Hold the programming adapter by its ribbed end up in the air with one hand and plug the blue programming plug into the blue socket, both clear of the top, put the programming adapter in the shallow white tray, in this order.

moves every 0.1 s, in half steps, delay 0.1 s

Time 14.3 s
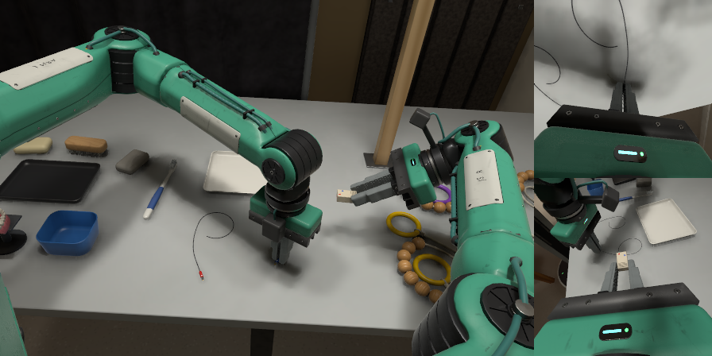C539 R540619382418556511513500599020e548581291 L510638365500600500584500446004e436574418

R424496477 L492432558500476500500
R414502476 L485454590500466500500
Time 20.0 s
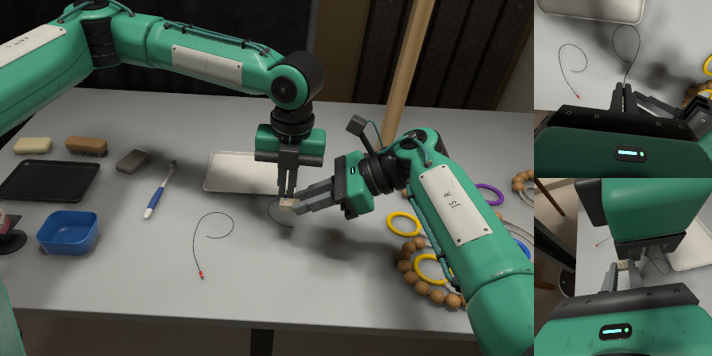C539 R515618375418556511514500599020e557583276 L512618382501600496599498489004e426563422

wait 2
L499498498
L498498497500500500510
L498498497500500500505
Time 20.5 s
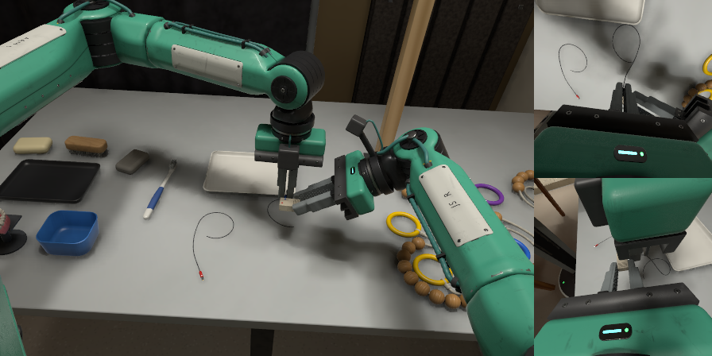C539 R515618375418556511514500599020e557583276 L512618382501600496599498489004e426563422

hold
hold
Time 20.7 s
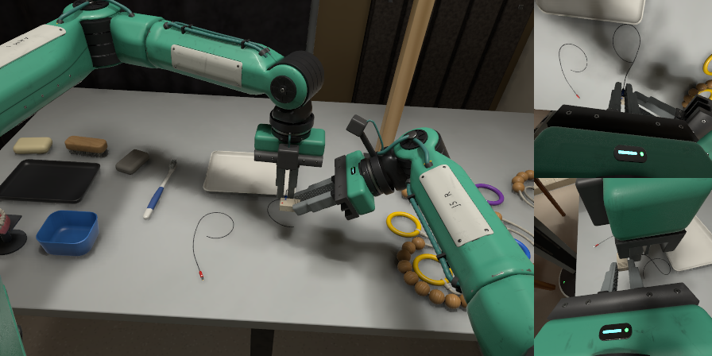C539 R515618375418556511513500599020e557583276 L511618382501600495599498489008e426563422

hold
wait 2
L500486500
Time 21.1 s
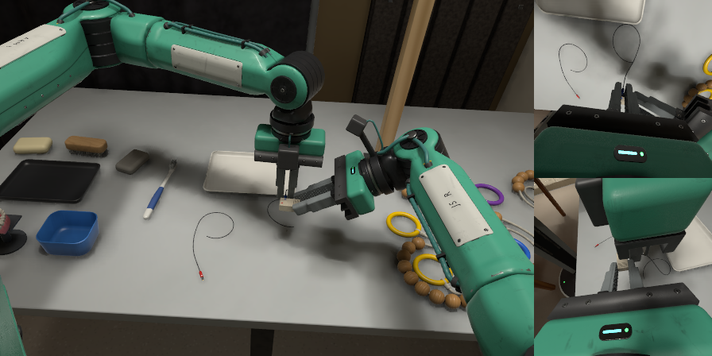C539 R515618375418556511513500599020e557583276 L511618382501600496599498489008e426563422

R497498499 L495472503
R493500508500502500500 L470460504
